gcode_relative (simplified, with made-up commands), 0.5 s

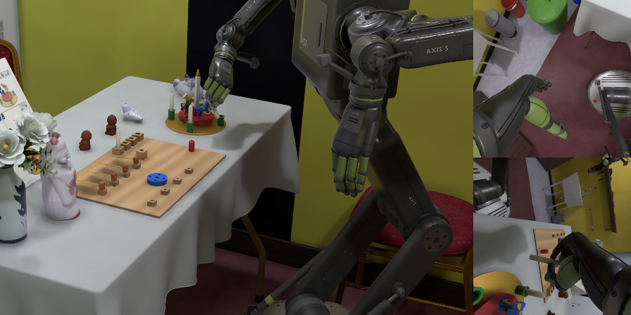R 245 -383 845, 51 9 -86, -6 100 7, 2, tips 17 32 106, 19 54 108, 7 44 67, -10 42 60, -22 40 54. L 140 430 1030, -46 -32 -83, -68 -47 56, 96, tips 15 12 123, 21 -106 124, 4 -106 125, -13 -107 122, -28 -104 102. Base. Camera 721 1685 1635, -24 -88 -41, -97 24 6

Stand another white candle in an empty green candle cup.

T1 G91 G1 X-27.0 Y-30.6 Z3.2 A2.0 B-16.6 C2.5 S0.3
